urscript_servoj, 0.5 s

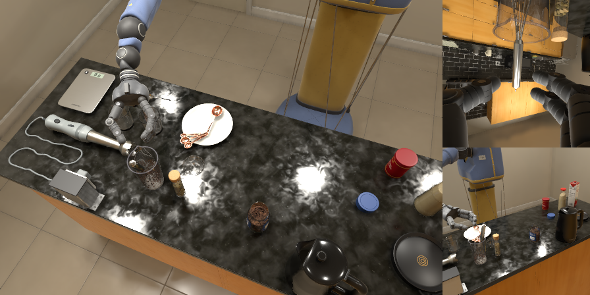R joints 58 64 -60 81 -18 11 -19, 1045 -515 247, 84 47 -28, -49 87 -1, 48, tips 0 -36 176, 15 34 178, -15 34 178. Torso joints 872. Camera 1410 -53 1032, -46 -22 -86, -37 93 -4
servoj([1.0056, 1.1121, -1.0536, 1.4072, -0.3071, 0.1998, -0.3254])
rq_move(175)
set_thumb([0.000, -0.036, 0.176])
set_index([0.015, 0.034, 0.178])
set_middle([-0.015, 0.034, 0.178])
set_torso([0.872])

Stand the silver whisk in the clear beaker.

servoj([0.9942, 1.1771, -1.0327, 1.4694, -0.3175, 0.2092, -0.2975])
set_thumb([0.000, -0.035, 0.176])
set_index([0.015, 0.035, 0.178])
set_middle([-0.015, 0.035, 0.178])
